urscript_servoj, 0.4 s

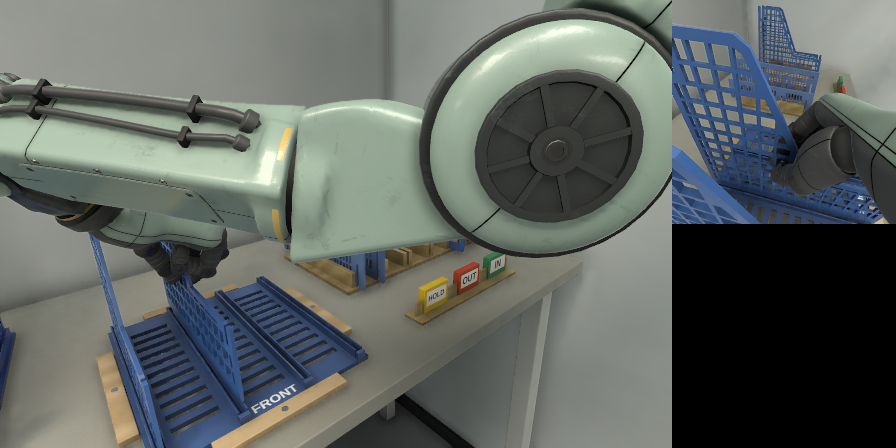R joints -44 29 70 -48 -105 135, 618 270 127, 50 -3 -87, -2 -100 2, 0, tips 19 46 149, 31 64 151, 8 66 150, -14 52 68. Torso joints 675. Camera 134 346 325, 80 -52 -31, -56 -83 -5
servoj([-0.7736, 0.5004, 1.2158, -0.8357, -1.8279, 2.3578])
rq_move(255)
set_thumb([0.019, 0.046, 0.149])
set_index([0.031, 0.064, 0.151])
set_middle([0.008, 0.066, 0.150])
set_ring([-0.014, 0.052, 0.068])
set_torso([0.675])

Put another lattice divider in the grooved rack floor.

servoj([-0.7705, 0.4998, 1.1939, -0.8226, -1.8148, 2.3822])
set_thumb([0.020, 0.057, 0.146])
set_index([0.030, 0.058, 0.148])
set_middle([0.008, 0.062, 0.148])
